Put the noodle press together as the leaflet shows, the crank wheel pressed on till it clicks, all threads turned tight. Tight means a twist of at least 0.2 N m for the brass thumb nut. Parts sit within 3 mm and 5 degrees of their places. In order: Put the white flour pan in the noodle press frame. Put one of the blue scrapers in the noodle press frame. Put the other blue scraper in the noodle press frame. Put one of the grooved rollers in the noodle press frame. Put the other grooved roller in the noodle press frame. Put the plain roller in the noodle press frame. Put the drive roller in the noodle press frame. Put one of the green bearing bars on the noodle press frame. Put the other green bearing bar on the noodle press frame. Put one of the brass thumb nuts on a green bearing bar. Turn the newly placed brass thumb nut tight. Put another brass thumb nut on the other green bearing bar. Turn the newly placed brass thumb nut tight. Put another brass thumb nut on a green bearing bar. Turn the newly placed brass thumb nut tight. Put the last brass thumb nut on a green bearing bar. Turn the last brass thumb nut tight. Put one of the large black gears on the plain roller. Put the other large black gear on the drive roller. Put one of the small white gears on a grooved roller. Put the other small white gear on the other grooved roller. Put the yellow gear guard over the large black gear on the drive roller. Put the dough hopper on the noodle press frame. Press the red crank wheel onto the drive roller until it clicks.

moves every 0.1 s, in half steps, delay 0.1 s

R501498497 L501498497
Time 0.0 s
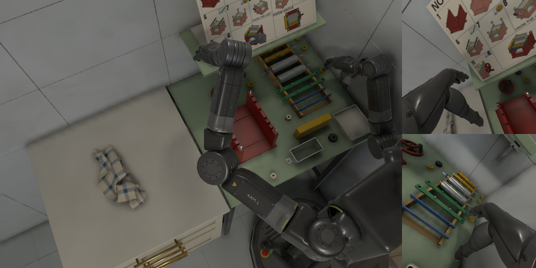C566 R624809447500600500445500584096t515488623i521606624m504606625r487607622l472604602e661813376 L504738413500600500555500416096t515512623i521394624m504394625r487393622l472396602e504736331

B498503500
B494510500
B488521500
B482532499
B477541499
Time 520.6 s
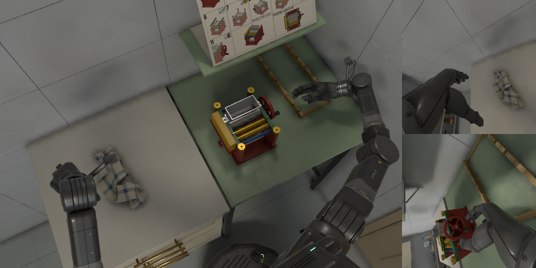C566 R585800423410498457469571563049t515515624i524579625m506579626r490541566l478539560e630770350 L410738319500600500575500434096t515512623i521394624m504394625r487393622l472396602e432737239

hold
hold
R500496494
hold
hold
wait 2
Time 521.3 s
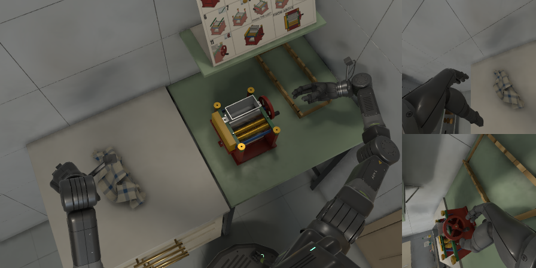C566 R585800422410498457469571563049t515515624i524579625m506579626r490541566l478539560e631770350 L410738318500600500575500433096t515512623i521394624m504394625r487393622l472396602e432737240

hold
hold
hold
hold
hold
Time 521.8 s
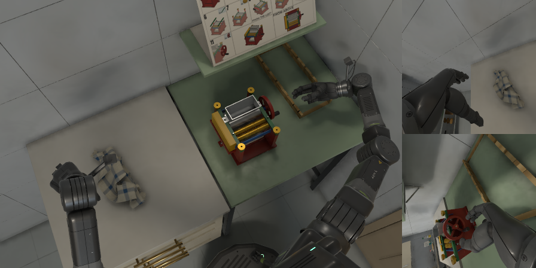C566 R585800422410498457469571563049t515515624i524579625m506579626r490541566l478539560e631770350 L410738319500600500575500433096t515512623i521394624m504394625r487393622l472396602e432737240

hold
hold
hold
hold
hold
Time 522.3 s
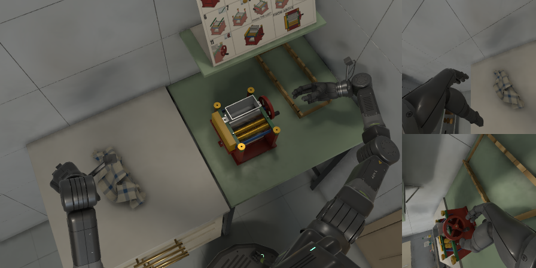C566 R585800422410498457469571563049t515515624i524579625m506579626r490541566l478539560e631770350 L410738319500600500575500433096t515512623i521394624m504394625r487393622l472396602e432737240

done
